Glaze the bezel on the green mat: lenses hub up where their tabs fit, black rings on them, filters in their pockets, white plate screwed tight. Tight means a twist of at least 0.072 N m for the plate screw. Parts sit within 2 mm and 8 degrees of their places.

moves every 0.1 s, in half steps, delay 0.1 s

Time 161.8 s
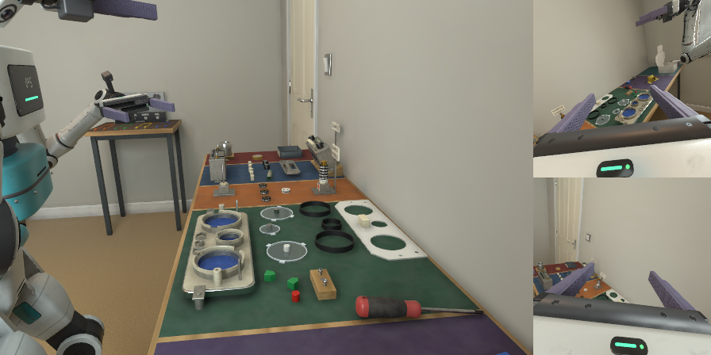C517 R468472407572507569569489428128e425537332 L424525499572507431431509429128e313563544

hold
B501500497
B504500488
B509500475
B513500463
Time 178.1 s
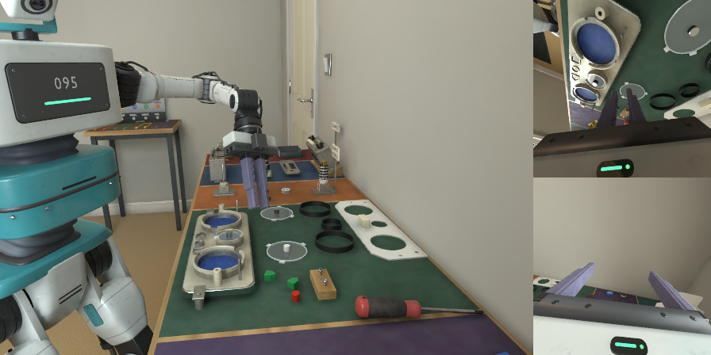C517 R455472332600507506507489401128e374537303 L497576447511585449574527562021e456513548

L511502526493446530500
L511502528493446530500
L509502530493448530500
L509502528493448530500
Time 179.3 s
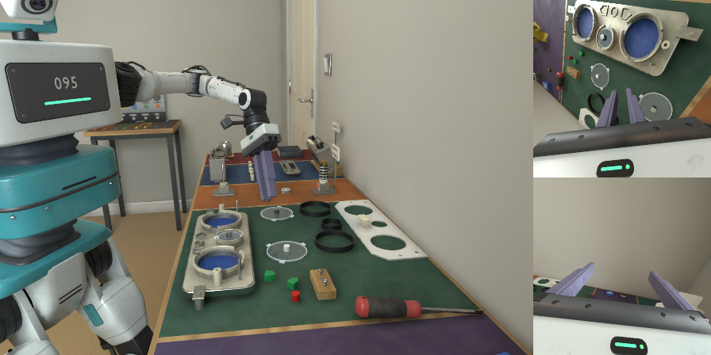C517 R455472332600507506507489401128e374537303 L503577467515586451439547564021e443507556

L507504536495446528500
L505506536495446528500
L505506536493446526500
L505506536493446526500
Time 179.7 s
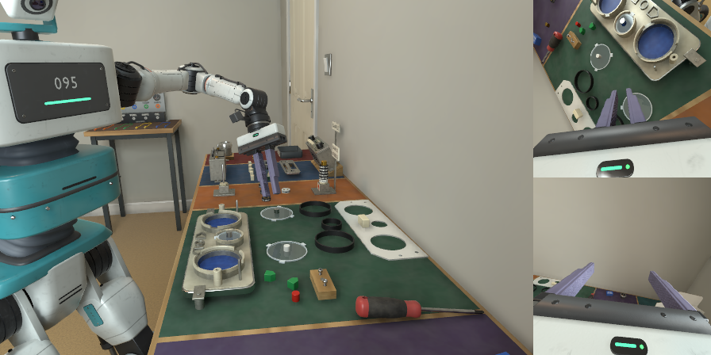C517 R455472332600507506507489401128e374537303 L504579475516587453410533530021e439505558

L505508536493444526500
L505510536493444526500
L505508536493446526500
L505508534493448524500
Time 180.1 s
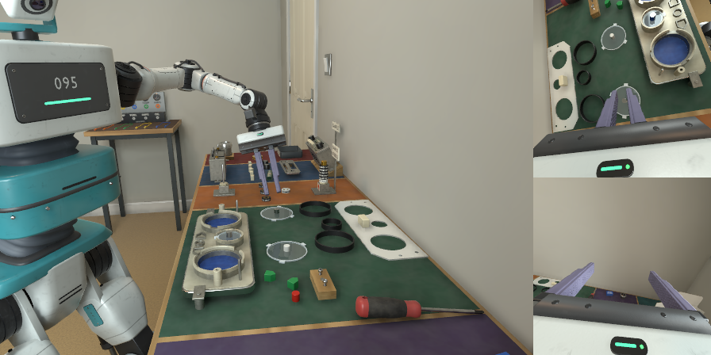C517 R455472332600507506507489401128e374537303 L505580483518588455402514487021e436503559

L503508528494458518500e486498506
L500506518496472514500
L500502510498486508500
hold
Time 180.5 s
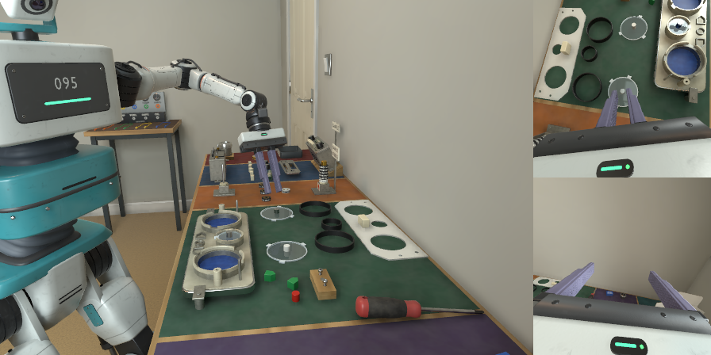C517 R455472332600507506507489401128e374537303 L506582489519588457408500460021e434502560

hold
L502500500500500498500
hold
hold
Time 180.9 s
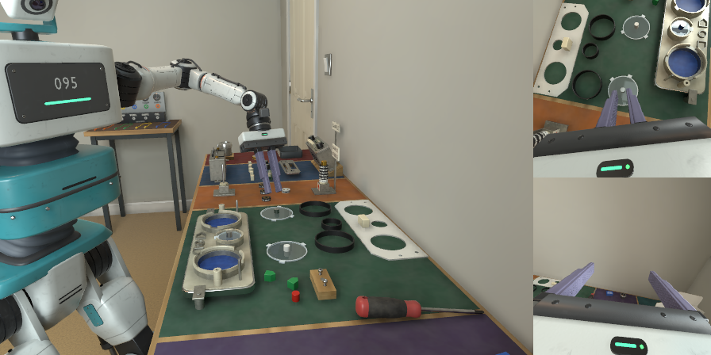C517 R455472332600507506506489401128e374537303 L506582489519588457409500460021e434502560

L502510494500500500505
L504522488
L506532484
L506536482
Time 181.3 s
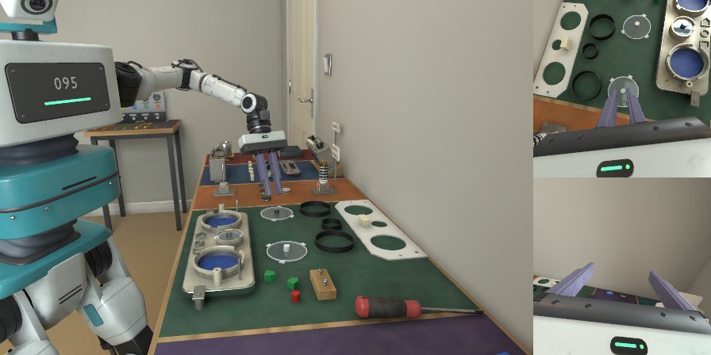C517 R455472332600507506506489401128e374537303 L506585487519588457409500460021e437504559

L506534484
L506526488
L504518490
L502514494
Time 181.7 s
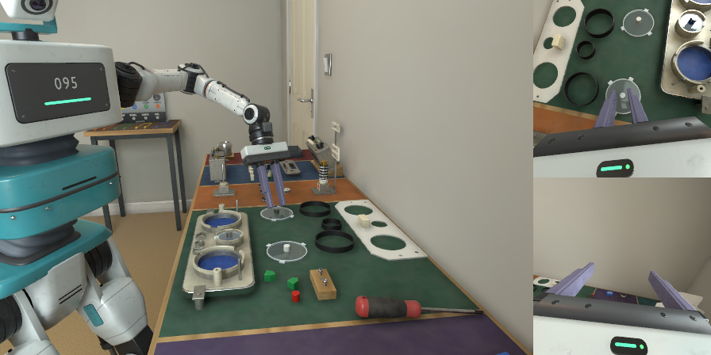C517 R455472332600507506506489401128e374537303 L508592484519588457409500460026e440506557

hold
L500502498
hold
hold
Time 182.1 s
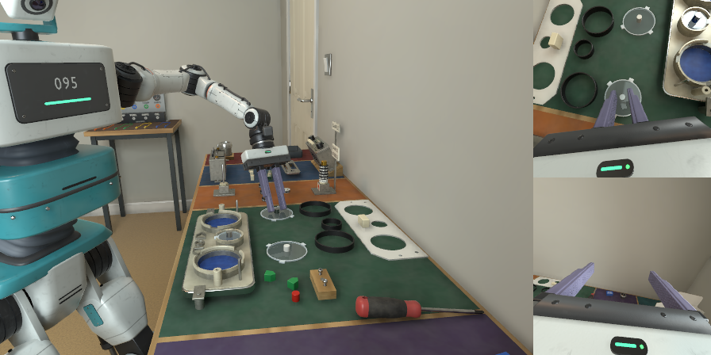C517 R455472332600507506506489401128e374537303 L508593483519588457409500459026e441507557

L500500500500500500483
hold
hold
hold
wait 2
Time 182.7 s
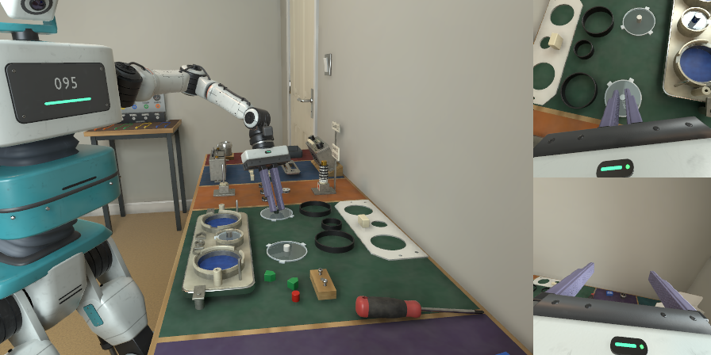C517 R455472332600507506507489401128e374537303 L508593483519588457409500459013e441507557

hold
L500500500500500500496
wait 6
L500476502
L500450500
L500424496500504500500
L496408490502510498500
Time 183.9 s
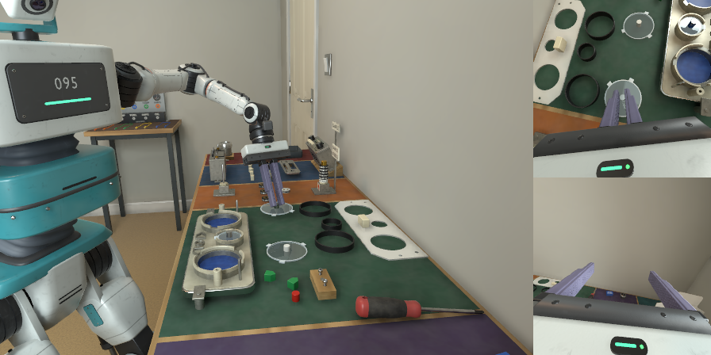C517 R455472332600507506506489401128e374537303 L508586483519588457408500460013e439505558

L489416470504528494500
L483436450506548490500
L481460442508558488500
L479480442508560486500
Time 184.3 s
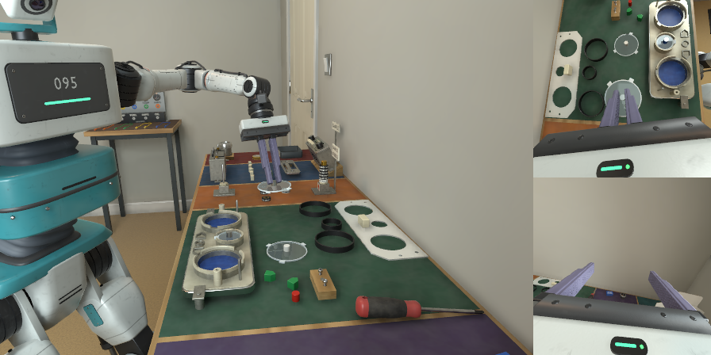C517 R455472332600507506506489401128e374537303 L505569476513589456401507485013e443506556

L479494444506560484500
L479502446506558484500
L479506450506558484500
L477506453506558484500e541512471
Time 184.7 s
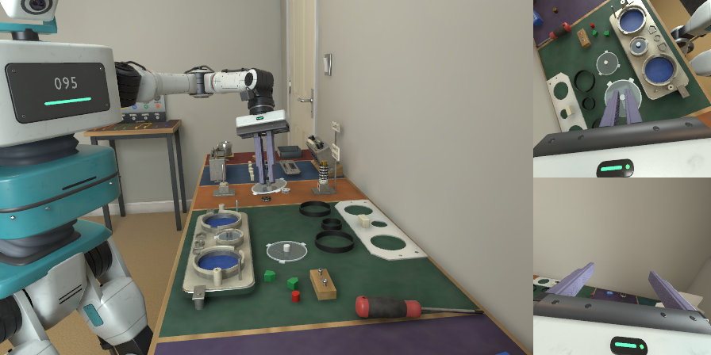C517 R455472332600507506506489401128e374537303 L501568465505590457405517525013e451510552

L477504453504558484500e537508473
L479502454504558484500
L479502456504560484500
L479502458504560482500
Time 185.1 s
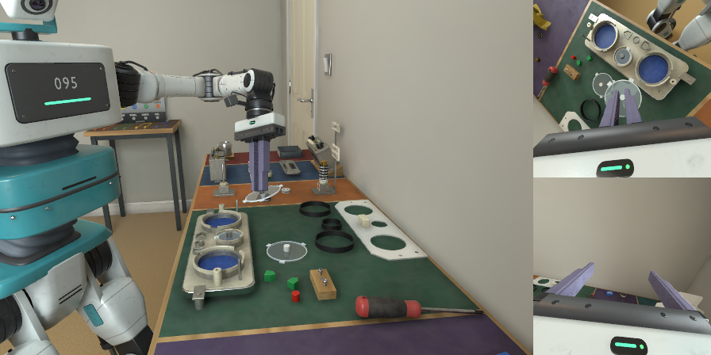C517 R455472332600507506506489401128e374537303 L496569453496592461433527569013e462513544

L479500460504558482500
L481498462504558482500
L481498464504558484500
L481498466504558484500
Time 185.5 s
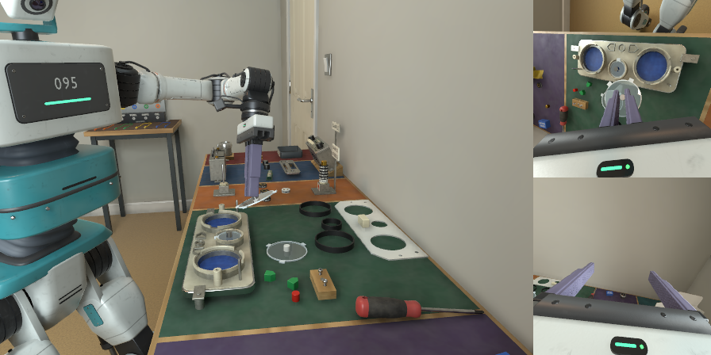C517 R455472332600507506506489401128e374537303 L491569444492594466474531592013e469516535

L481498466504558484500e531498459
L483498468504558482500
L485496470506558482500
L485494472506558484500
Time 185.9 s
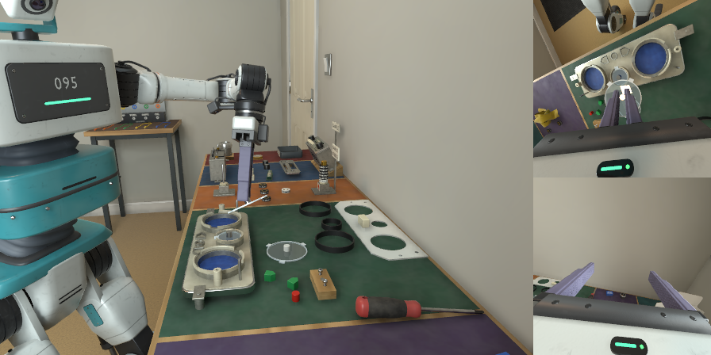C517 R455472332600507506506489401128e374537303 L487568437491596473521528594013e476516526

L485494472506558484500
L485494474504560484500
L487494474506560484500
L487494476506558484500
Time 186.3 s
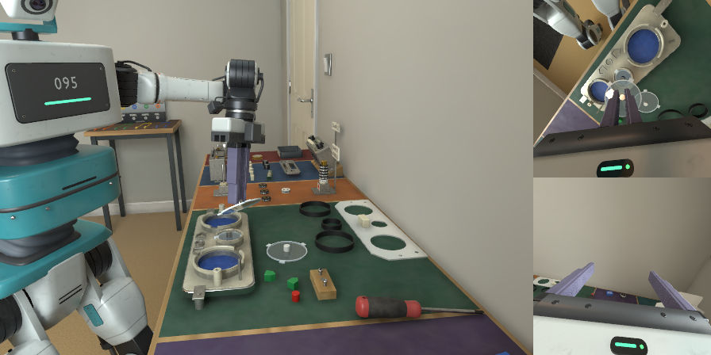C517 R455472332600507506506489401128e374537303 L484567431493598481564519575013e481516516

L489492476508558484500
L489490478508558484500
L491490478508558484500e515480454
L491490478508558484500
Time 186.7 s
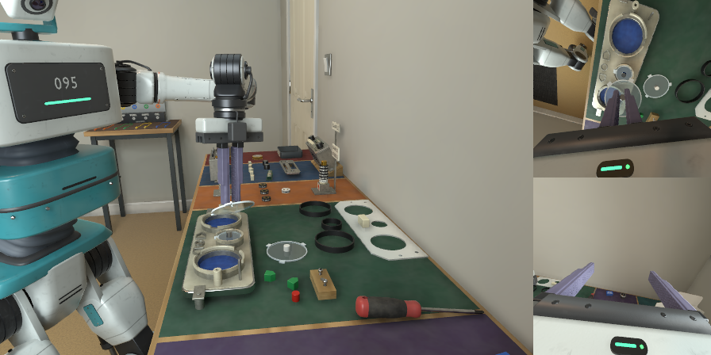C517 R455472332600507506506489401128e374537302 L482565426499599489592506540013e485513506

L493488478510558486500
L494488480512558486500
L494488480512558486500
L496486480512558484500e505476460
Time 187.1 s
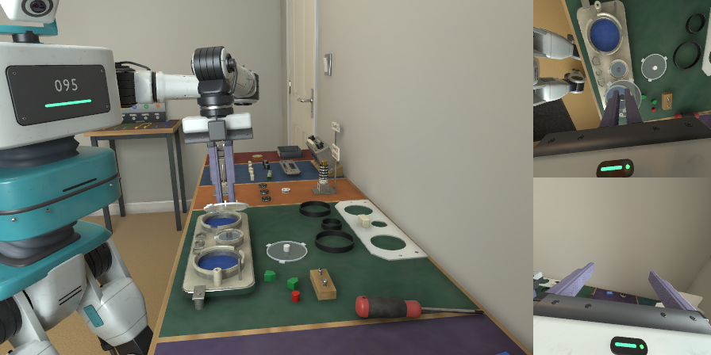C517 R455472332600507506506489401128e374536302 L480563422505600496600495501013e487510498

L496484480514558484500e503456458
L496484480516558486500e501450456
L498484482516558486500e499462462
L498482482516556486500e495452462
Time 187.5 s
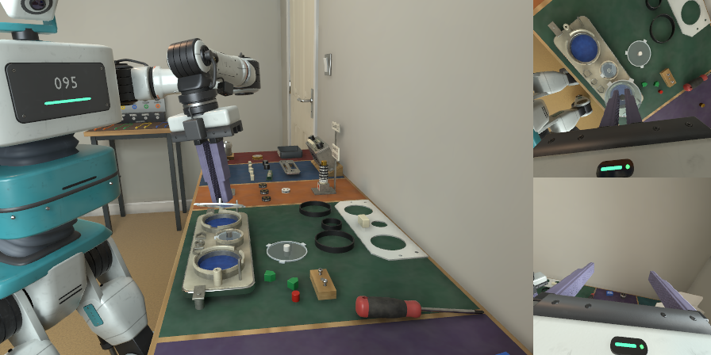C517 R455472332600507506507489401128e374537303 L480560418517599502589486457013e488502489

L498482480518556484500e493450460
L498484480520556484500e491460458
L498492482522556485500e487456458
L500500482524554485500e487460458
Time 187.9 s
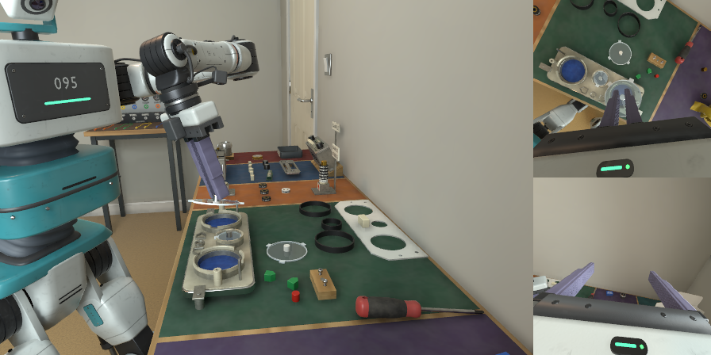C517 R455472332600507506506489401128e374537303 L479556413530595505560485421013e486493480

L498520480524554483500
L498544480522550483500
L500574488514532490500
L500590494506514496500
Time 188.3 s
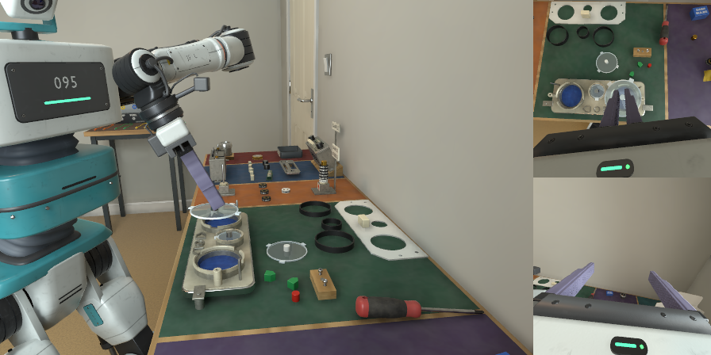C517 R455472332600507506506489401128e374537303 L479563409545589507519498402013e484491468

L500580498
L500558500500502500500
L500530500
hold
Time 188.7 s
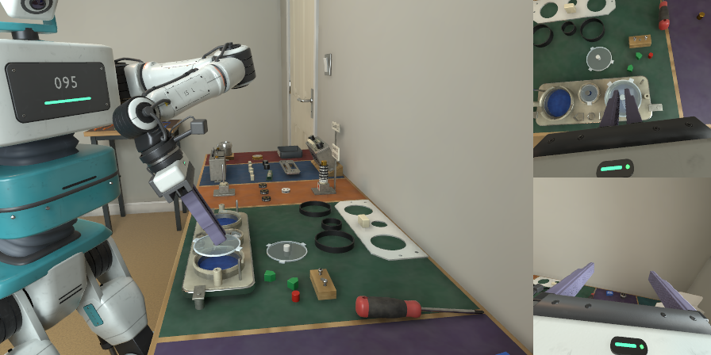C517 R455472332600507506506489401128e374537303 L479579409546588507515500401013e485498466

hold
hold
hold
L500512500
L502524500
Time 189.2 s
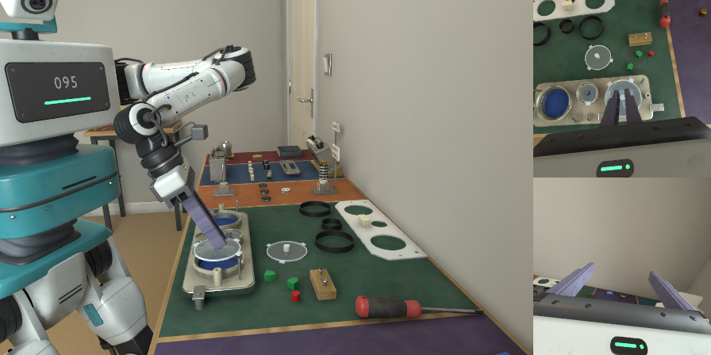C517 R455472332600507506506489401128e374537303 L479580408546589507515500401013e485499466

L502524500500500498500
L500516500
L500510500
L500510500
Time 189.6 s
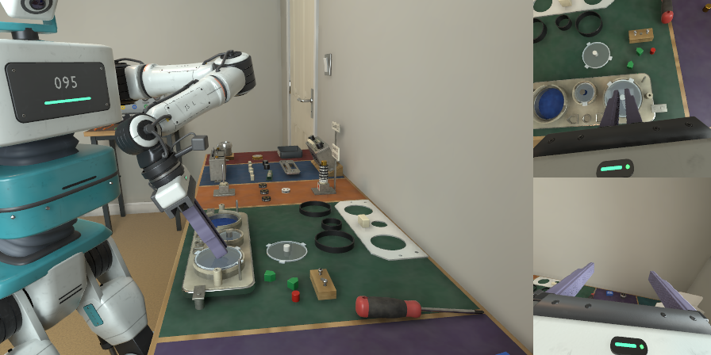C517 R455472332600507506506489401128e374537303 L479584408547588507515500401013e485501465

hold
L500502500
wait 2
L500500500500498500510
L500500500500498500508
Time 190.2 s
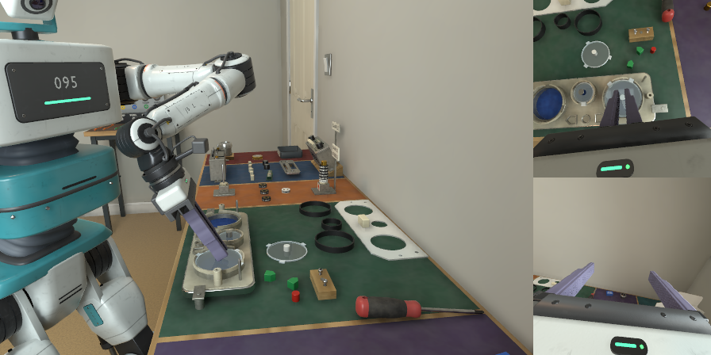C517 R455472332600507506506489401128e374537303 L479585408547588507516500401013e485502465

hold
hold
hold
hold
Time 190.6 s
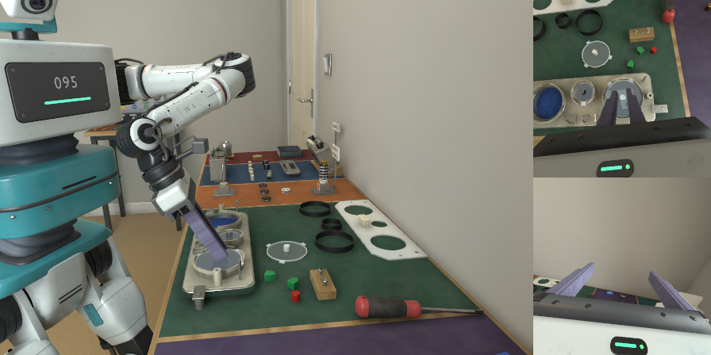C517 R455472332600507506506489401128e374537303 L479585408547588507516500401021e485502465

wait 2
L502486502500500500505
L506472504
L524472517500494500500e505478524
L545484531500488500500e507478538
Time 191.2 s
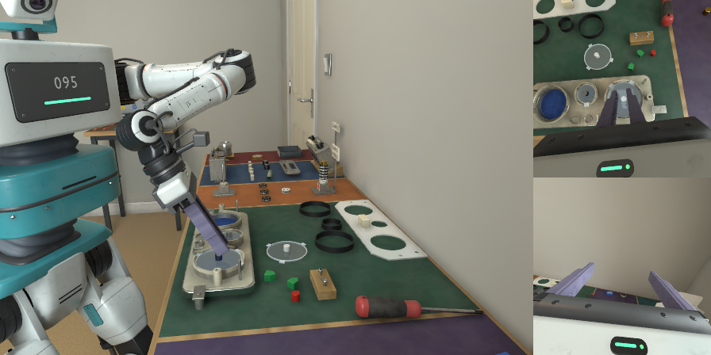C517 R455472332600507506507489401128e374537303 L481580410547588508518500402021e485499467

L567496546500478500500e509492550
L579502554500470500500
L581508558500466502500
L577510556500468500500
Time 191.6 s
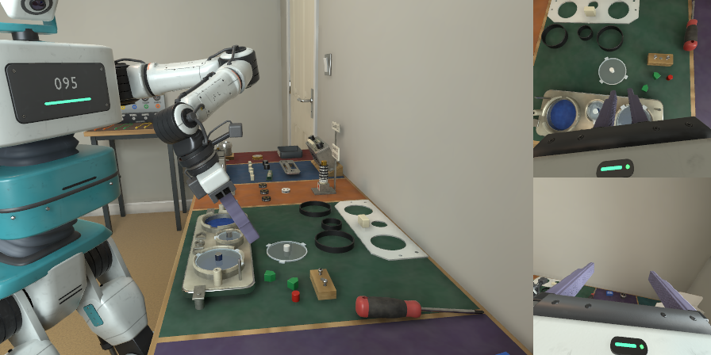C517 R455472332600507506507489401128e374537303 L498580421543589517538500407026e487499479

L563508545500478500500
L545506529500488500500
L522502515
hold
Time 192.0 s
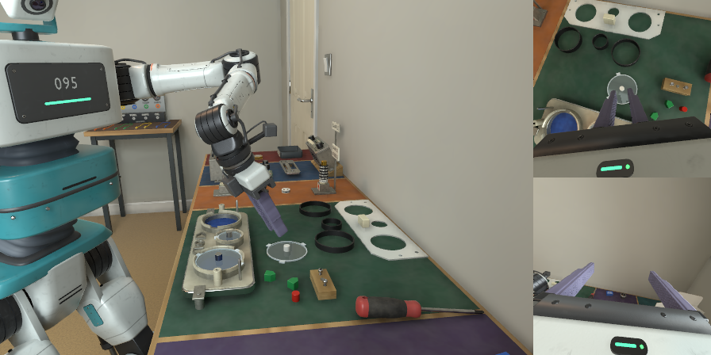C517 R455472332600507506507489401128e374537303 L508582429540589522548500412026e488500485

hold
hold
hold
L508516504
L516534508500500498500
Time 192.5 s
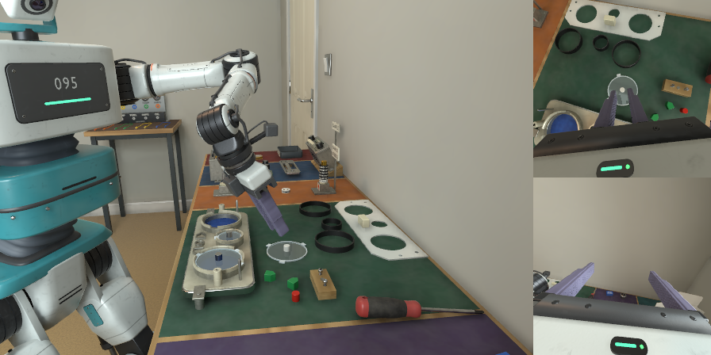C517 R455472332600507506507489401128e374537303 L508582429541589522548500412026e488500485

L520544512
L520544514
L516534510500500500500
L510520506
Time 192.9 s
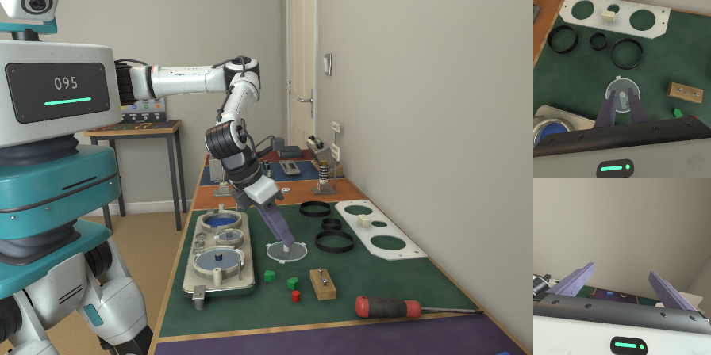C517 R455472332600507506507489401128e374537303 L512591431541588523548500412026e488505486

L504510502
hold
hold
hold
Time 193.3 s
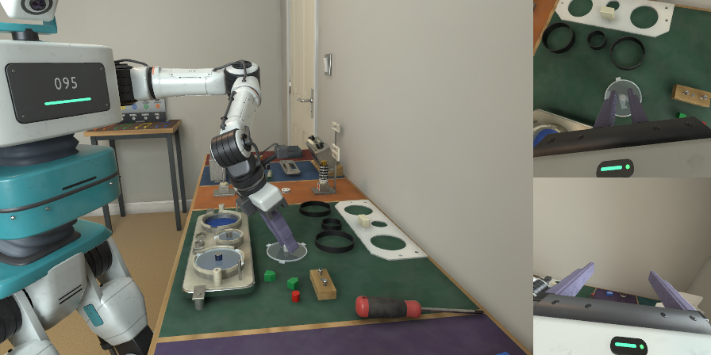C517 R455472332600507506506489401128e374537303 L513593432541588522548500412026e488506487

L500498500500500500483
hold
hold
hold
hold
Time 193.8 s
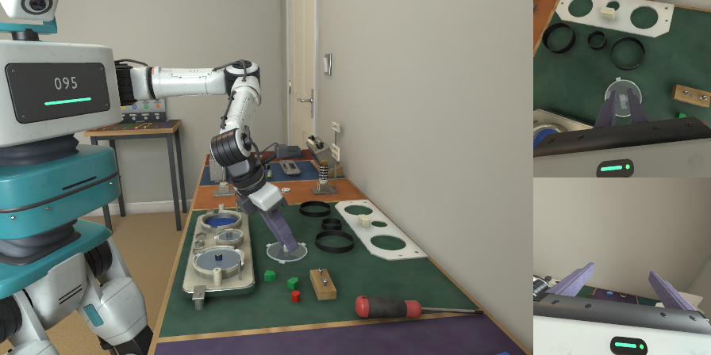C517 R455472332600507506506489401128e374537303 L513593432541588522548500412013e488506487

hold
hold
L500500498500500500496
Le500494494
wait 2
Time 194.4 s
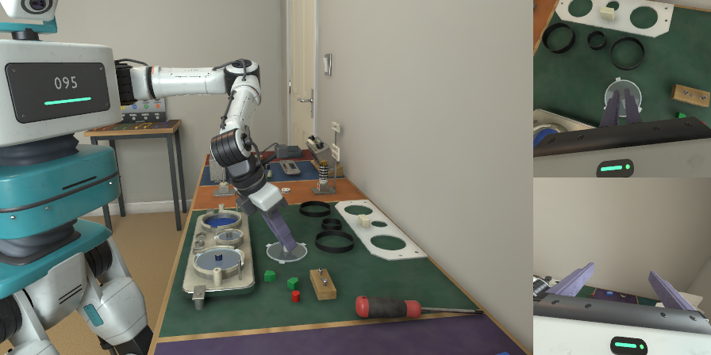C517 R455472332600507506507489401128e374537303 L513593432541588522548500412013e488505486

L500480502
L498454502
L496424500498498500500
L490410496496492502500
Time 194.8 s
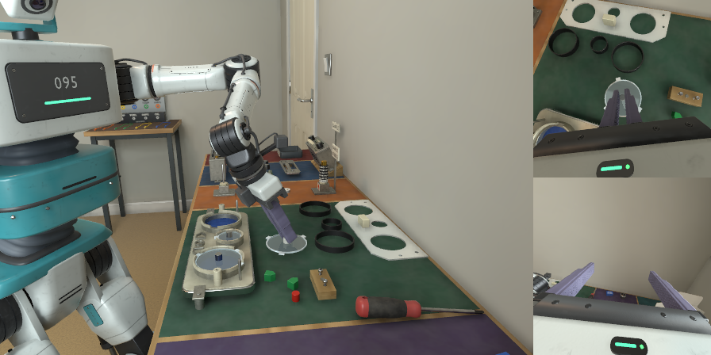C517 R455472332600507506507489401128e374537303 L513586432541588522548499412013e488503487

L470420491486476508500
L448442485474462515500e496478520
L442468483470454515500e497488522
L442490485470450517500
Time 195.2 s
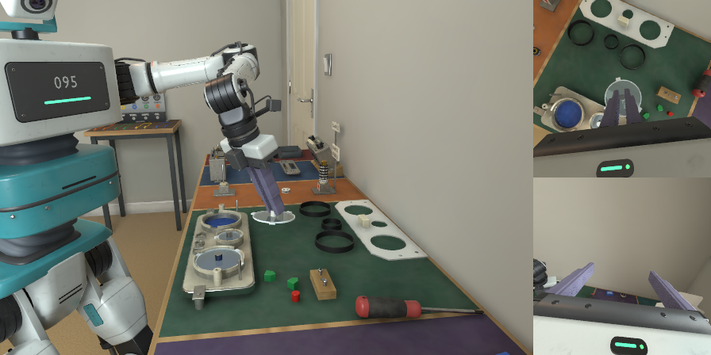C517 R455472332600507506507489401128e374537303 L503570429529594515569490429013e487495493

L444502485472448519500
L448506487476446519500
L452508491478446519500
L454504491478446519500
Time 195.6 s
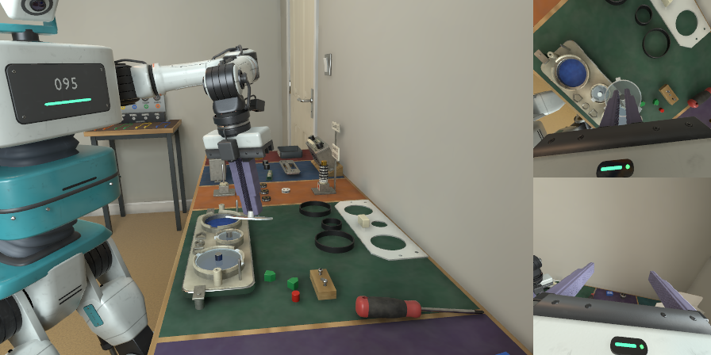C517 R455472332600507506507489401128e374537302 L491571426512599505593491465013e487499498

L458500495480446518500
L462498497484446520500e495504530
L466496497486444520500
L472492499488444520500
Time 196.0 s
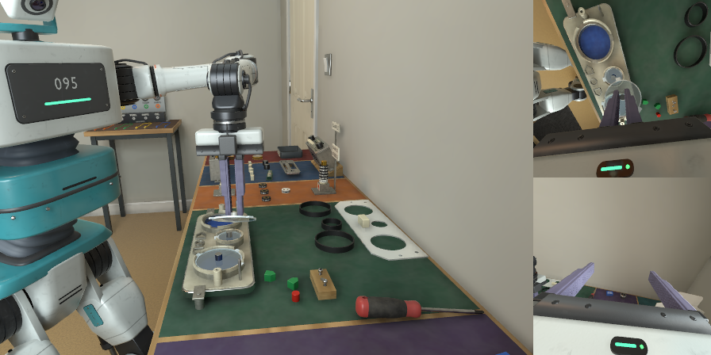C517 R455472332600507506507489401128e374537303 L483570425498600494600503507013e485501504

L474492503488444520500
L476490505490444520500
L478488509493444522500
L482486510495444522500
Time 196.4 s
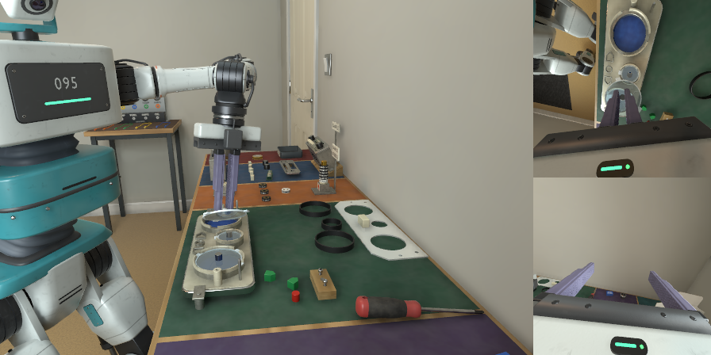C517 R455472332600507506507489401128e374537303 L477568426487598483586520547013e483503513

L486486512497444522500
L488486514497444522500e481498542
L490486516499444522500e479494545
L492484518501444522500
